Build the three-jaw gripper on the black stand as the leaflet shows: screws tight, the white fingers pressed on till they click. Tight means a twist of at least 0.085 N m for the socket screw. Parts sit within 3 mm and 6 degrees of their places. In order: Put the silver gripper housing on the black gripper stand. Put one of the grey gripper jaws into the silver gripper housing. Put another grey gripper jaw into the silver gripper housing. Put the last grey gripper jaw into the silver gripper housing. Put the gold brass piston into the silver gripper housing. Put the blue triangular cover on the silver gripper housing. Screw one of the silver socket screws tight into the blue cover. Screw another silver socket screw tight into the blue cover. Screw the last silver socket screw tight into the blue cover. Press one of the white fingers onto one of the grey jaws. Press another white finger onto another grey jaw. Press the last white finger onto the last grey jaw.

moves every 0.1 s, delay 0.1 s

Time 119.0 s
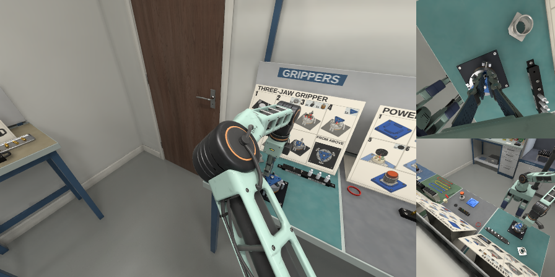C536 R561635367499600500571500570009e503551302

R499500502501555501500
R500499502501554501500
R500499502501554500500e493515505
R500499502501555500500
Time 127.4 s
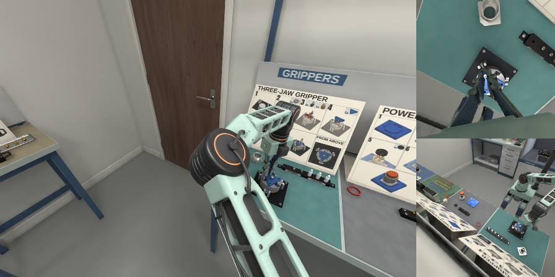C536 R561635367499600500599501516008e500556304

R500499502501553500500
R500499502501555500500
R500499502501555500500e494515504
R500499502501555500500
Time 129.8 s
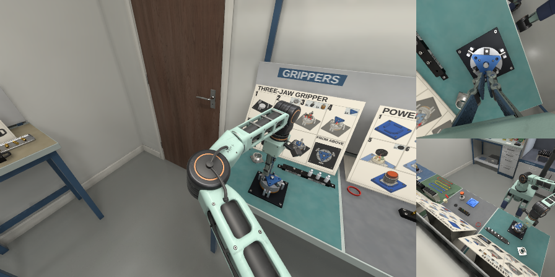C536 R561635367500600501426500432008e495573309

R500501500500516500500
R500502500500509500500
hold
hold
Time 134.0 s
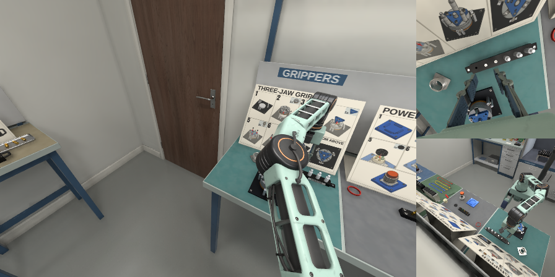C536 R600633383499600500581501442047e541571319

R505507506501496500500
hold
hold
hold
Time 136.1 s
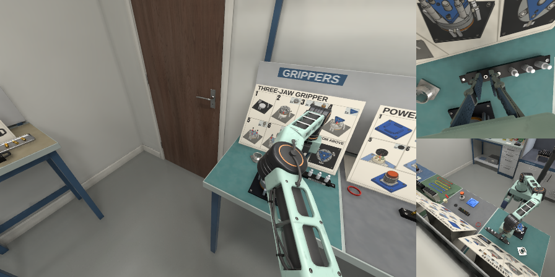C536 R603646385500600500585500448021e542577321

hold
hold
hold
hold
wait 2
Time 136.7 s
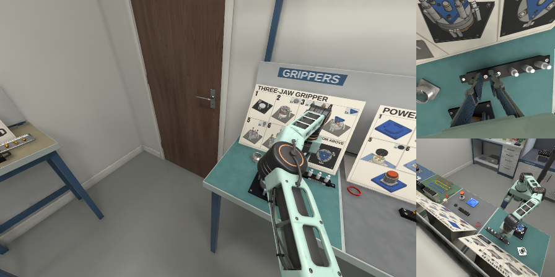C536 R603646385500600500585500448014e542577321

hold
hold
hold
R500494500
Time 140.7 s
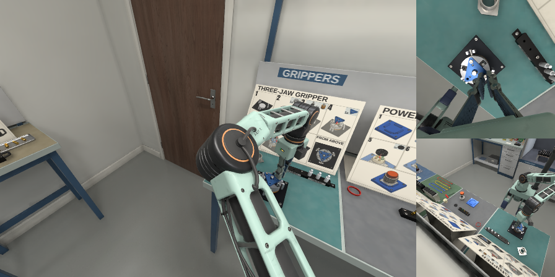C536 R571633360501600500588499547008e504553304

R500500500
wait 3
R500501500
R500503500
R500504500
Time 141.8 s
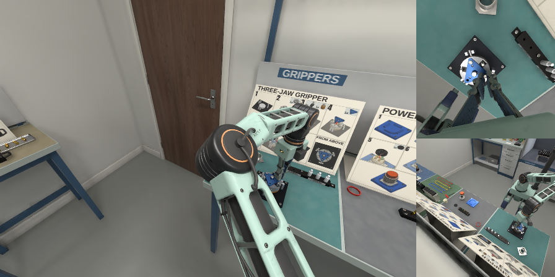C536 R571634360501600501592499540008e504554304

R500502501501548500500
R500502501500552500500
R500502501501553501500e495517506
R500502501501554500500
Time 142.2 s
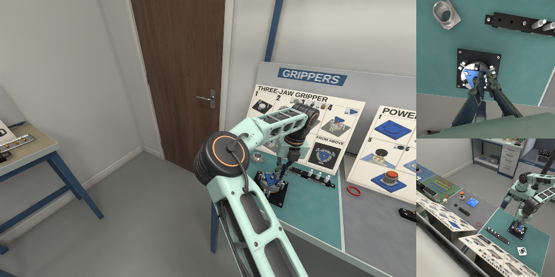C536 R572634360500600500597500474008e502560306

R499502501501553500500
R499502501501553500500
R499502501501553501500e497515505
R499502501501553501500
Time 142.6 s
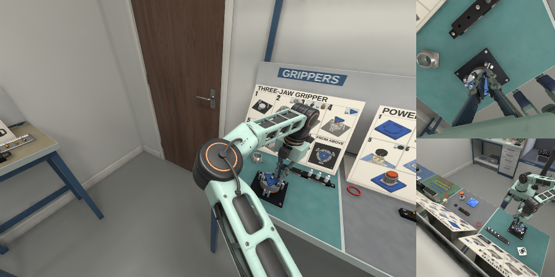C536 R572634360501600501549500413008e500565308

R499502501501554501500
R499502501501554501500e499513504
R499502501501553501500
R499502501501552500500
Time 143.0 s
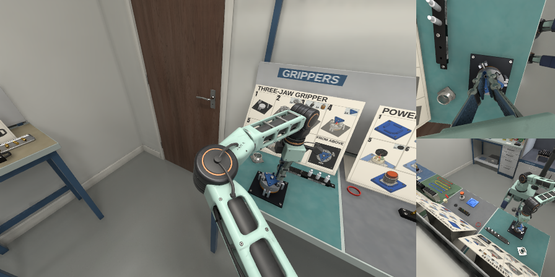C536 R572634360500600501472501404008e499571310

R499502501501552501500e500512504
R500502501501553501500
R500502501501553501500
R500502501501554500500e500511503
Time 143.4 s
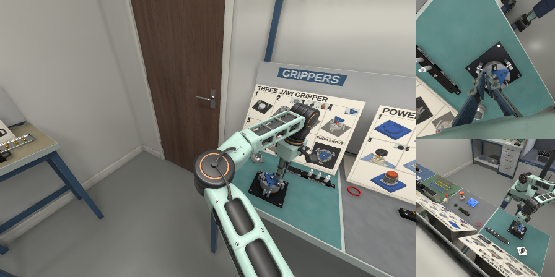C536 R572634360500600500413500451008e499575311

R500502501501553500500
R500502501501553500500
R500502501501551501500e500509502
R500502501501546501500
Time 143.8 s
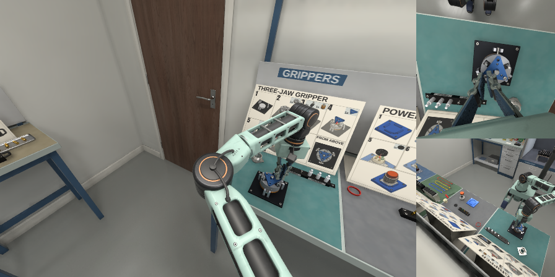C536 R572634360501600500404501527008e499579312

R500502501501535500500
R500502501501521500500
hold
hold
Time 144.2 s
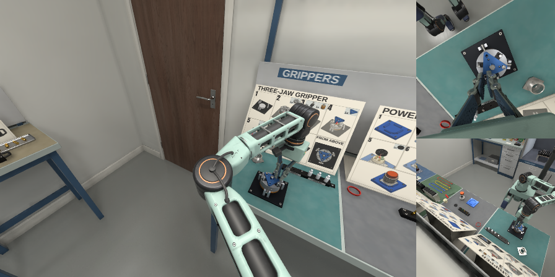C536 R572634360500600500430500572008e499581313

R500502501500501500515
R500502501500500500507
hold
R501503500
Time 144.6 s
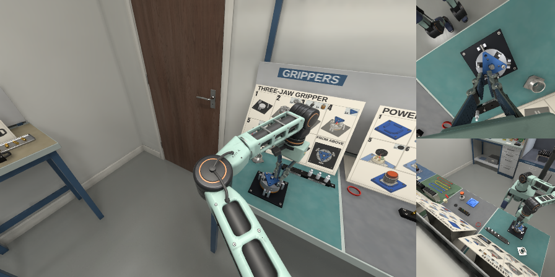C536 R572634360500600500431500573017e499581313

hold
hold
hold
hold
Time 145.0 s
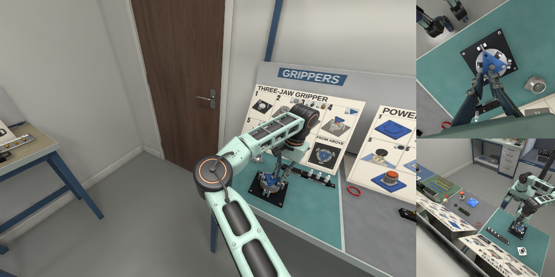C536 R572634360500600501431500573015e499581313

hold
R500501500
R500503500
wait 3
R500500500
R500499500500498500500
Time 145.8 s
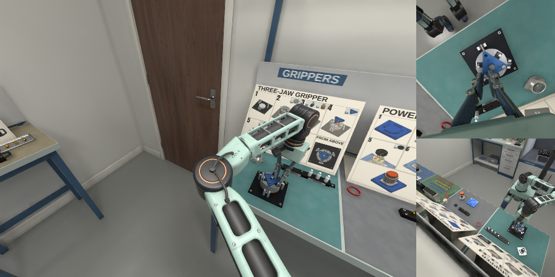C536 R572635360500600501431499573015e499581313

R499499500500486499500e499501500
R499499499499472499500
R500500500499460500500
R500500500499452500500e501493499
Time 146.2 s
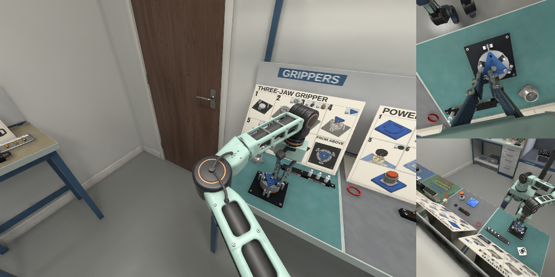C536 R572634360500600500413500549015e499581312

R500499500499449500500
R499499500499448499500e499493498
R500500500500448499500
R500500500500447500500
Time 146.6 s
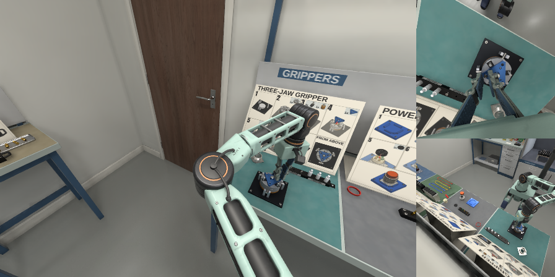C536 R572634360500600500403501475015e499577312

R500500500499448500500e501492498
R500500500499448499500
R499500501499447499500
R500499500499448499500e500491497
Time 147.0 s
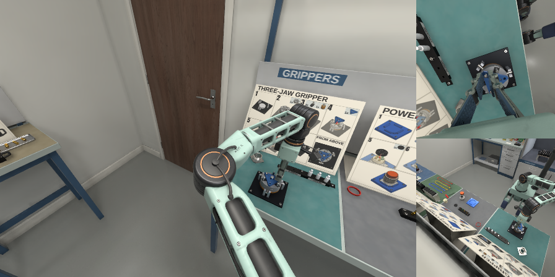C536 R572634360500600500449501414015e499573310

R500500500499448500500
R500500500499448500500
R500499500500448499500e501489496
R500499500500448499500
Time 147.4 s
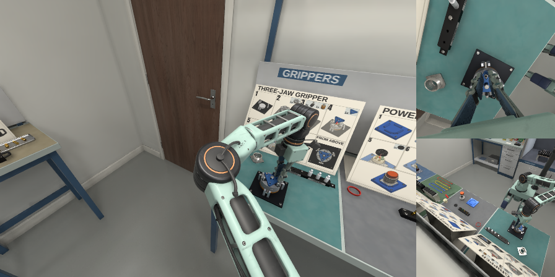C536 R572634360500600500525500403015e500568309

R500500501499447499500
R501500500499448499500e503489497
R500500500499448500500
R500500500499448500500
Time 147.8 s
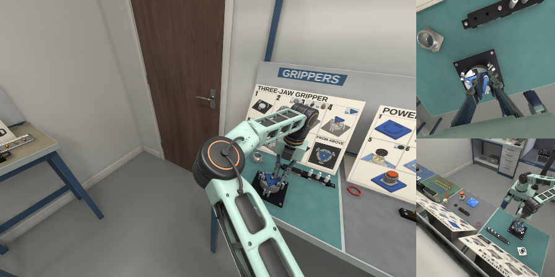C536 R572634360500600500587500450015e501563307

R500500500500449500500e504487495
R500500501500449499500
R500500500499448499500
R499499500499447500500
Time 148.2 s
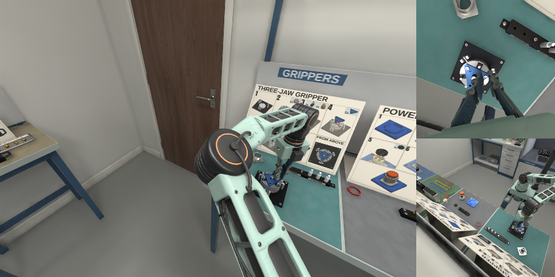C536 R571634360500600500597499525015e503557305

R500500500500448500500e506486495
R500500500500448499500
R500500500499448499500
R500499500499448499500
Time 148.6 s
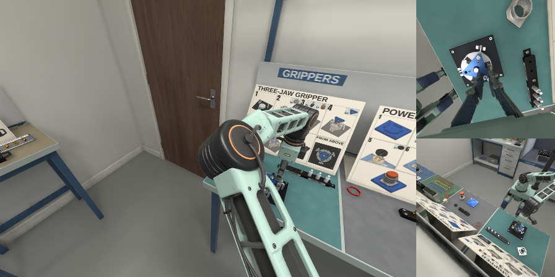C536 R571635360500600501550499587015e506551303

R500500500499449499500e509487494
R500500500499449500500
R500500501499456500500
R500499500500465500500e507491496
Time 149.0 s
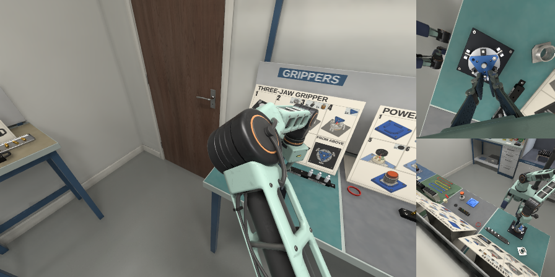C536 R571634360500600500476500597015e510544300

R500500500500480500500
hold
R500500500500499500500
R500500500500500500485
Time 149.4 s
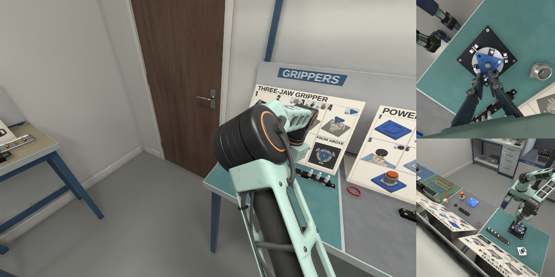C536 R571635360500600500453500588015e512542299

hold
hold
hold
hold
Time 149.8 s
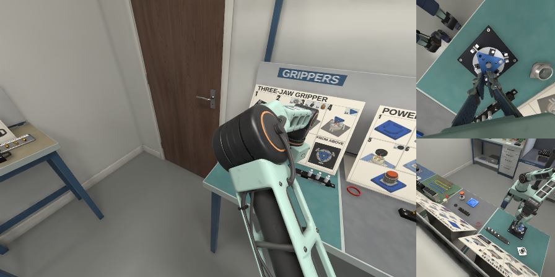C536 R571635360500600500453500588009e512542299

hold
R499499502501502500500
R499499502501514500500
R499499502501529500500
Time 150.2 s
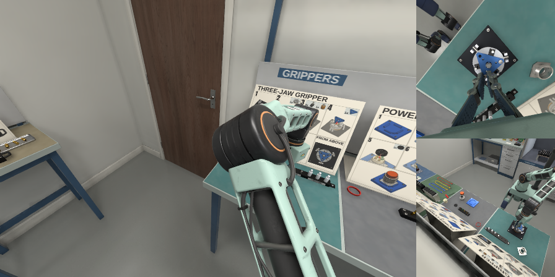C536 R571635360500600500456500590009e512542299

R499499502501541500500
R499499502501548500500e488514506
R499499502502552500500
R499499502502553500500e488516506
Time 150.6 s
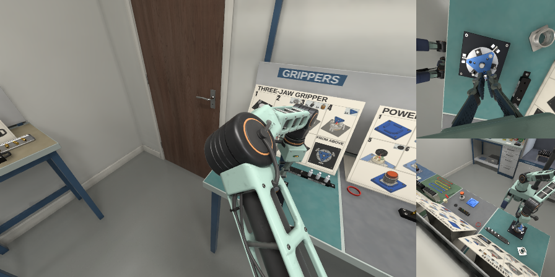C536 R571635360500600499517501599009e509546301

R499499502502553500500
R499499502502553500500
R499499502502553500500e492516506
R499499502502553501500
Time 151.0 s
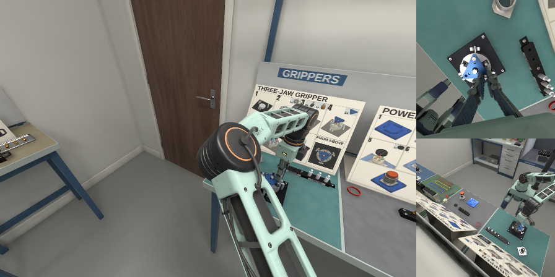C536 R571635360500600500582500557009e505553304

R499499502502552500500
R499499502502553500500e493516506
R499499502501552500500
R500499502501553500500
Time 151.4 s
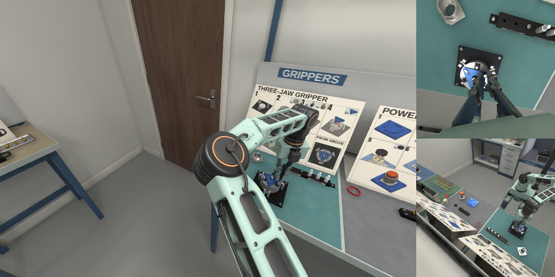C536 R571635360500600500599500483009e502559306

R500499502502554500500e496514505
R500499502502553500500
R500499502502553500500
R500499502501553501500e498513504
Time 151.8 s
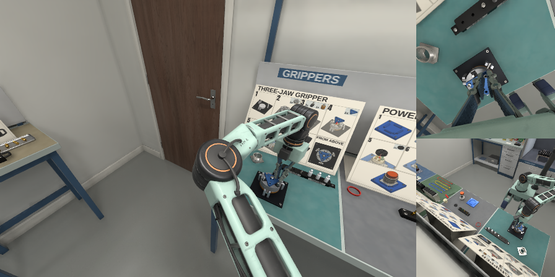C536 R572635360500600500557500418009e500565308

R500499501501553501500
R500499501501552500500
R501499501501552500500e498513503
R501499501502552500500
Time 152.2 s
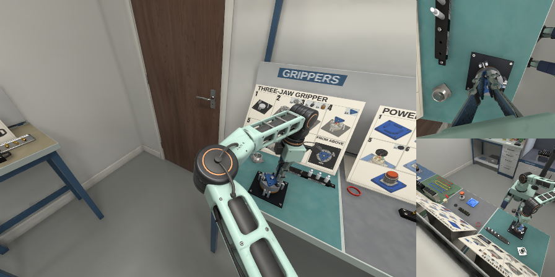C536 R571635360500600500482500402009e499570310

R501499500501553500500
R500499500501553500500e499510503
R500499500501552500500
R500499500501552500500
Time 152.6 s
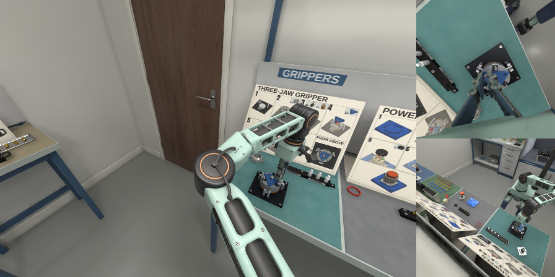C536 R572635360500600500417500444009e499575311

R500499499501552500500e499511502
R500499499501553500500
R500499500501553501500
R500499500501551501500e501507502
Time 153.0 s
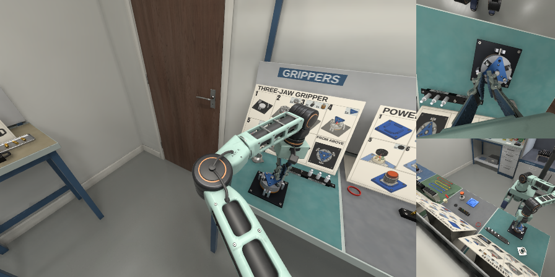C536 R572634360501600500402501519009e499579312

R500499500501544500500
R500499499501535500500
R499499500501520500500
R499499500
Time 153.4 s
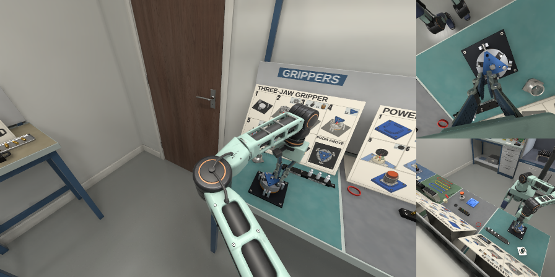C536 R572634360501600500430500571009e499581313

hold
hold
R500499499500500501515
R500499499500500501506
R500499500500500500500
